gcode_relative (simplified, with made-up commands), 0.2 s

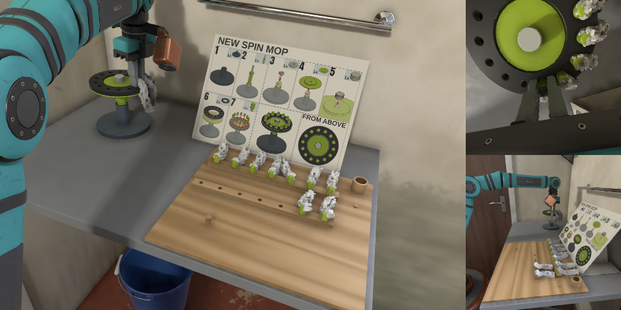R 851 174 160, 0 5 -100, 98 -20 -1, 13. Camera 53 -305 545, 80 20 -56, 28 -96 7

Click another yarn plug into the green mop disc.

G91 G1 X6.5 Y0.1 Z-0.1 A0.1 B-0.2 C6.9 S0.3
